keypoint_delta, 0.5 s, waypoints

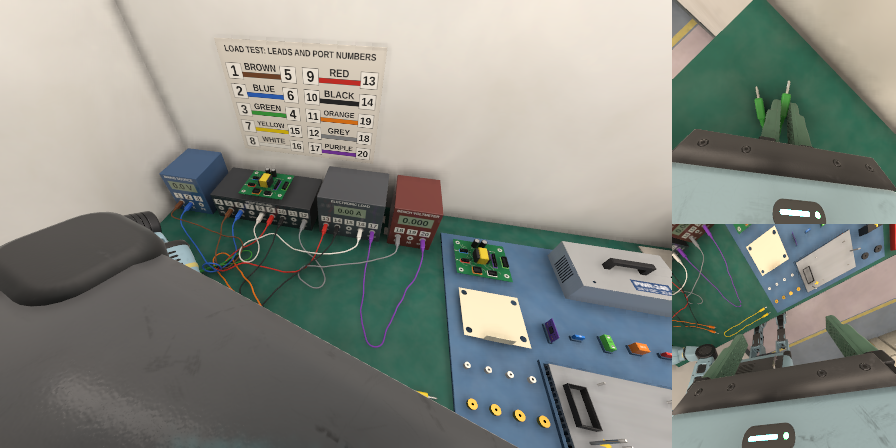R 340 123 117, 0 100 0, 89 0 -46, 110. L -516 579 322, -49 86 -16, -32 -1 95, 11. Base. Head 28 47. Camera 616, 0 73 68, 100 0 0

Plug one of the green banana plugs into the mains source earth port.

R500500500 L514471527509499559479499566 B500500500
